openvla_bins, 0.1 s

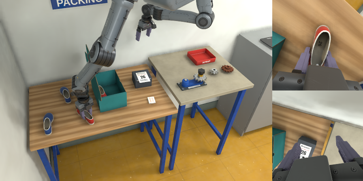R 48 -379 1659, -15 68 72, 71 -43 56, 94. L -303 150 1450, 0 76 65, -74 43 -51, 40. Base. Camera 1083, 0 -76 -65

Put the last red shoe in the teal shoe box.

128 128 128 128 128 128 255 128 123 124 128 128 128 95 128 128 128
